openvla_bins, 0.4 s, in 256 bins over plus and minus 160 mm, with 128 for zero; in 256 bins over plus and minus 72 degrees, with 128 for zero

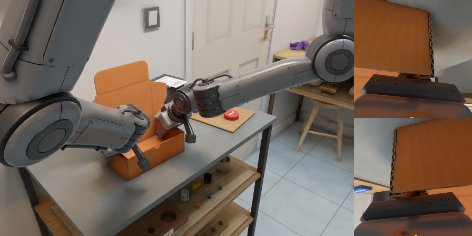R -44 45 944, -36 47 80, -75 36 -55, 15. L -193 111 826, -43 48 76, -74 30 -60, 15. Base. Camera 522, -2 -88 -48

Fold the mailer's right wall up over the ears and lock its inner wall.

129 128 126 119 129 126 94 131 129 127 124 132 121 95 128 128 128
